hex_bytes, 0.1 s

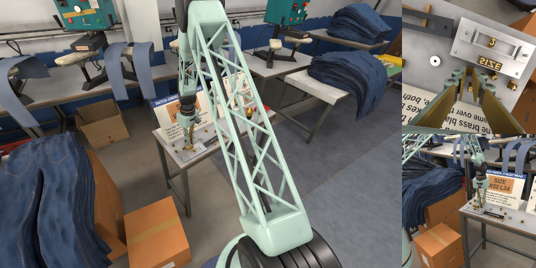R -76 807 801, 0 100 0, -66 0 -75, 15. Camera 1660, 0 68 73, 100 0 0

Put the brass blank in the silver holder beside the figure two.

8017FF799800800800FFF
